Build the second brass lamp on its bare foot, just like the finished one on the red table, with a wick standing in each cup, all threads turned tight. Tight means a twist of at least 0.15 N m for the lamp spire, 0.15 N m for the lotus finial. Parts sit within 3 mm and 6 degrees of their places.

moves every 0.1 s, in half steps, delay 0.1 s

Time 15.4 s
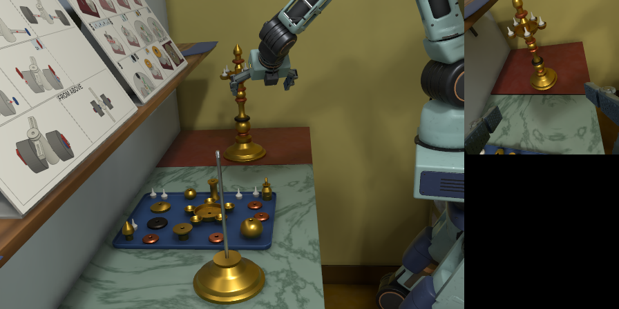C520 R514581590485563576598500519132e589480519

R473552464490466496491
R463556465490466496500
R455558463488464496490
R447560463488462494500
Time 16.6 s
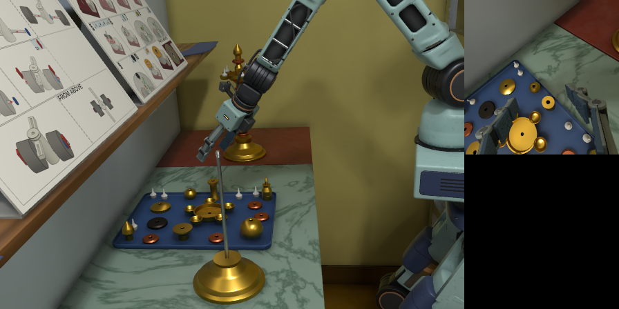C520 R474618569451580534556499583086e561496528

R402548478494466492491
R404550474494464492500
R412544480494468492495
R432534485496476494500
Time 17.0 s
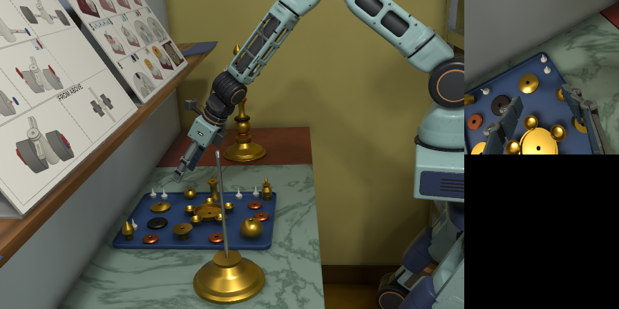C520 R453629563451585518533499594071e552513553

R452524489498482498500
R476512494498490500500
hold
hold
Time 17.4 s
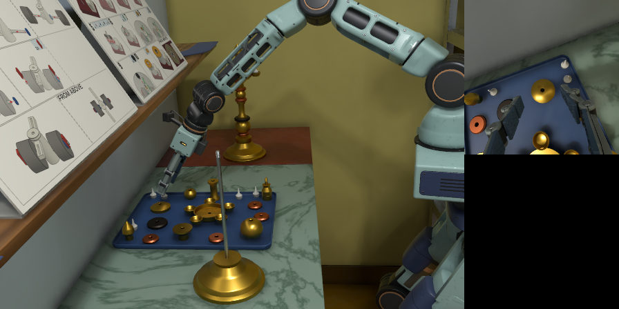C520 R445634561451587511522500597070e549521559

R500500500
R502502500
R516510498
R528518495
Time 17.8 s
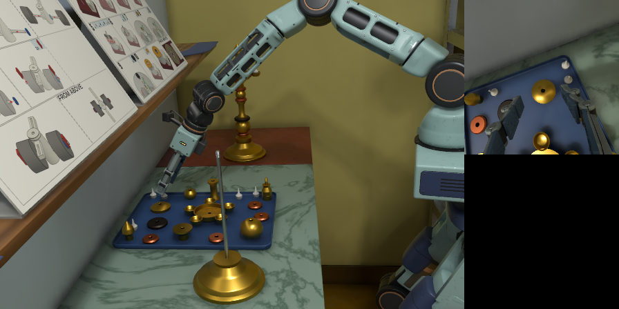C520 R445634561451587511522501597070e550520559

R500536500
R460554509
R448560513
R460548511502500500500e474566510
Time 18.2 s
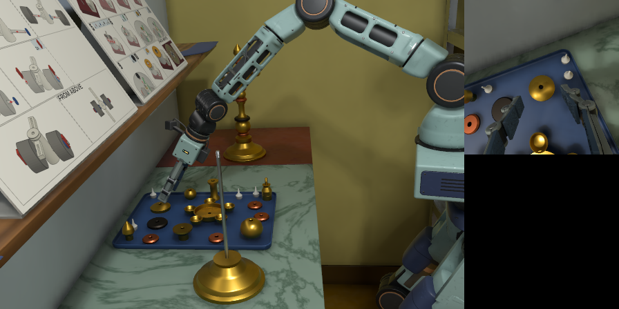C520 R442643561452587511522500597070e544530559

R478530504e484542504
R492520502e492520500
R498510500e496506498
Re498500496
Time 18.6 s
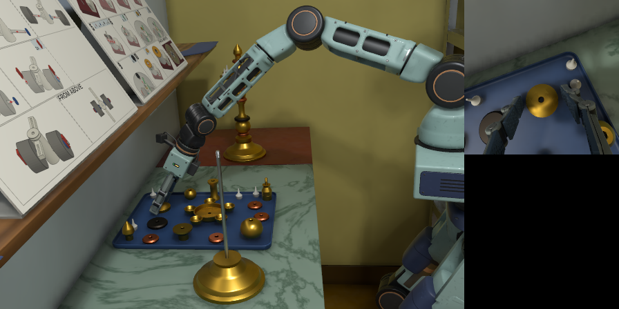C520 R438649562451587511522500598070e542536560

hold
R500502500498500500460
R500502500498500500490
R500502500500500500460
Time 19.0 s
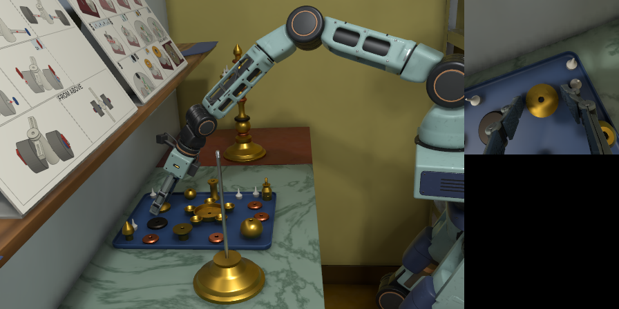C520 R438649563451587511522500598065e542535560

R500504498500500500460
R500504498498500500460
R500504498498500500490
R500504498500500500490
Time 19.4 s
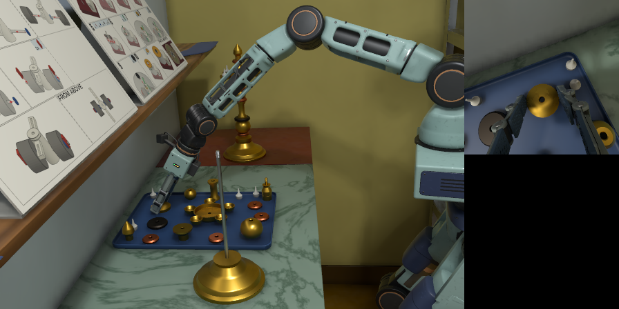C520 R438649563451586511522500597057e542535559

R500504498500498498490
hold
R500504500498500500500
hold
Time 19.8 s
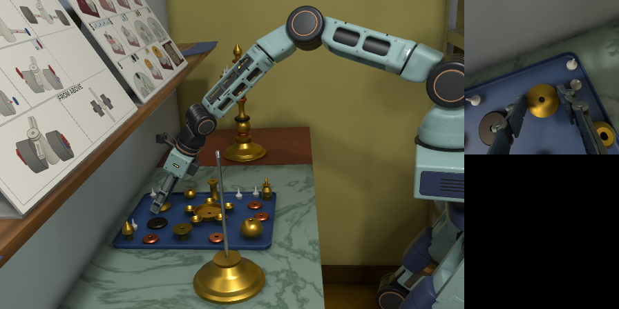C520 R438649562451587511522500598056e542535560

hold
R506480498
R516454496
R532420493
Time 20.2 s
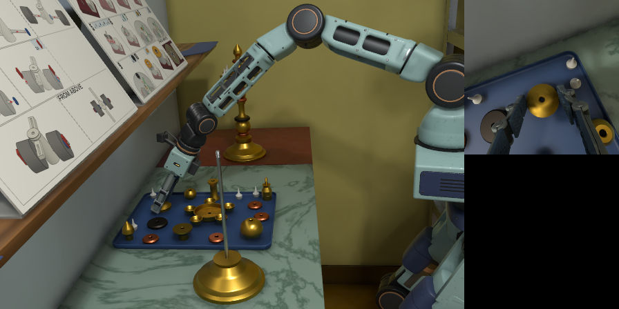C520 R440645562451587511522500598056e544531560

R550404487
R554400483500498500500
R556400477502496498500
R551404465502490498500
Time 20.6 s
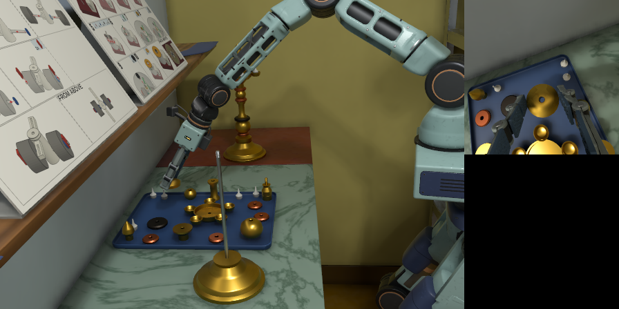C520 R451624559451586510521500598056e556511558

R543406451500484500500e562440507
R537412437500478500500
R531414427500474500500
R527420422500472498500
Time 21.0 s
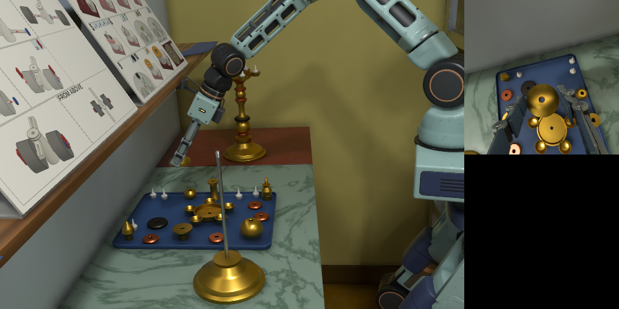C520 R459606546450586503506500600056e568500558

R525422420500470498500
R525422418500468500500
R524420416498468500500e532484511
R525422418498468500500e526490512
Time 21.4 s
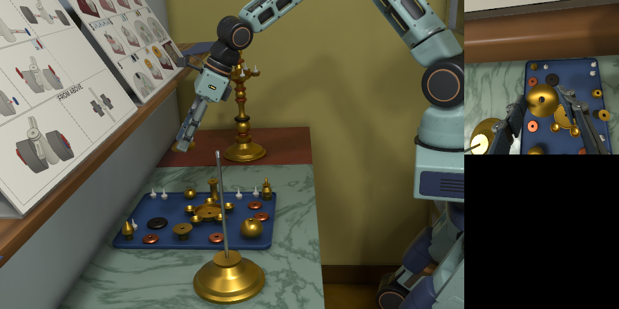C520 R465589528451587492483500599056e576494559

R524422416500468500500e522490508
R526422414500468502500
R526426412500468500500
R530436409500466500500
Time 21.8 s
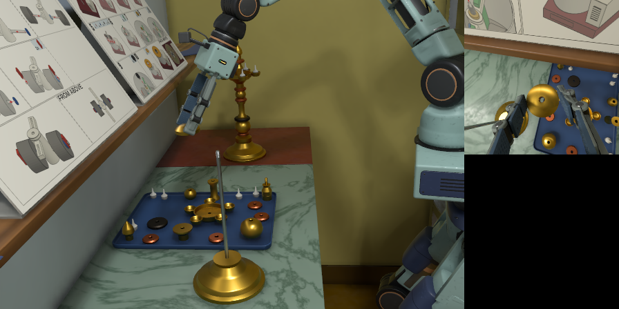C520 R471574510454587481461499592056e580492559

R534444405498464500500
R540452405498466500500
R544462401498464500500
R548474399500464500500e486508496
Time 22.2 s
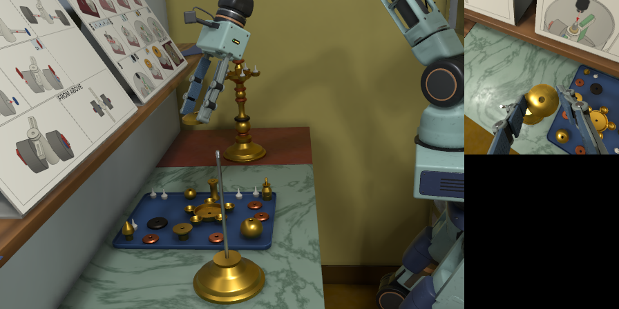C520 R479563489461587469438500578056e580492558

R546486409500468500500e482510496
R537492427498474500500
R525498454498482500500
R514498476
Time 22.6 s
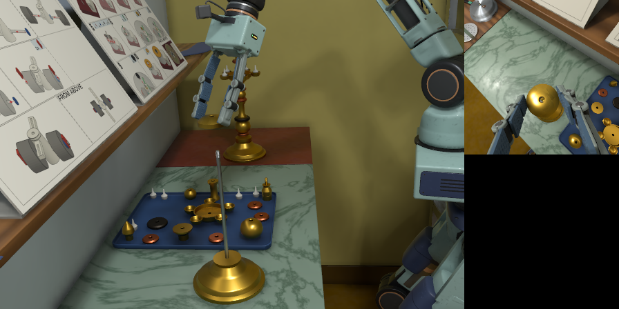C520 R487562473468587462424500565056e577493557

hold
hold
hold
R500518502
R500538502
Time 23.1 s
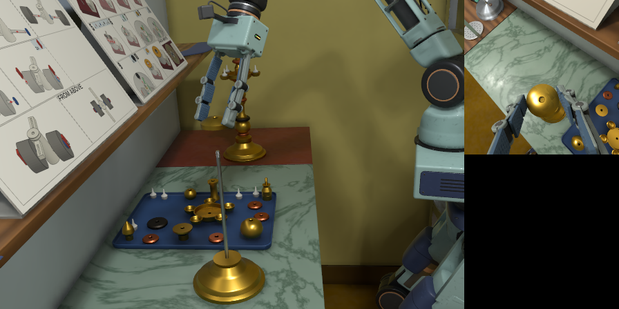C520 R487562472468587462424500564056e576494557

R498546502
R500546502
R500540502
R500530502
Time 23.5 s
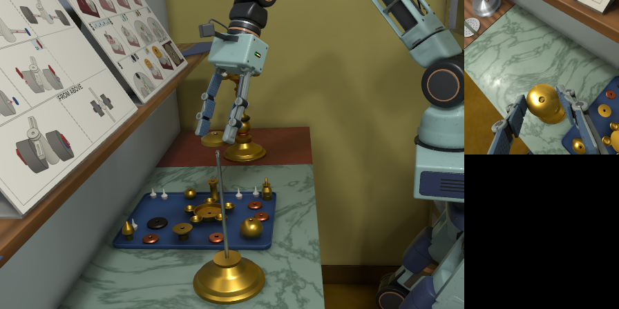C520 R487572473468587462423500564056e574495557

R502526502
R502532500
R500550500
R500570500e476518502
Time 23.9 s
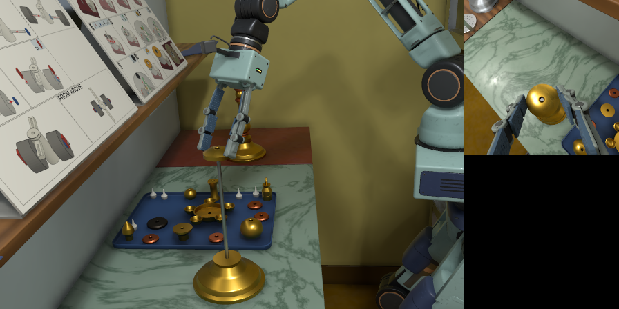C520 R487580473468587462424500565056e572496557

R500584500
R500590500
R500594500
R500594500
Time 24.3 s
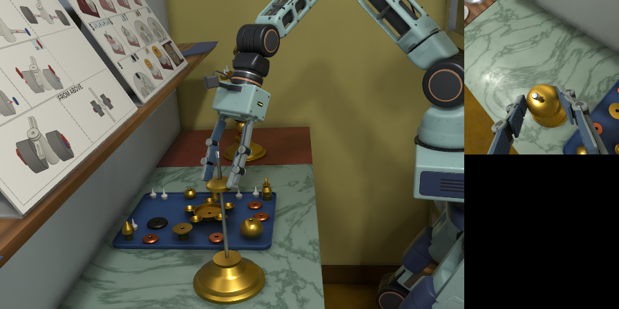C520 R487599473468587461424500564056e565501556

R500598500
R500596500
R500594500
R500588500e461528469
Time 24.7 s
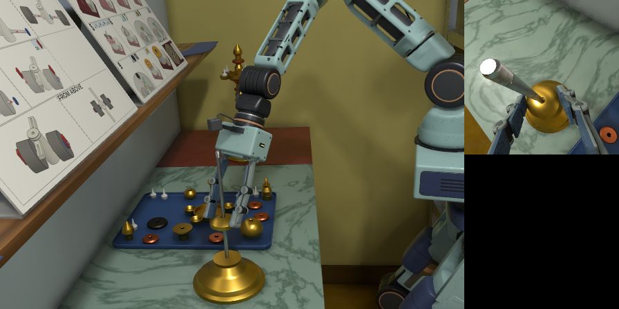C520 R487620473468586461424500564056e556506549

R502568500e469522471
R502546500e480512472
R502528500e488506480
R500516502500498500514e492504488
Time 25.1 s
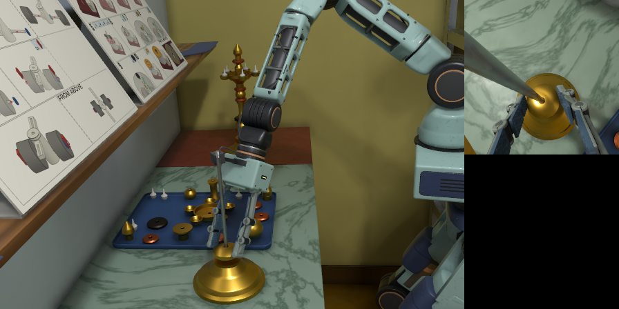C520 R487634473468587462424500565056e551510544

R500506500e498502494
R500502500e500500498
hold
R500500502
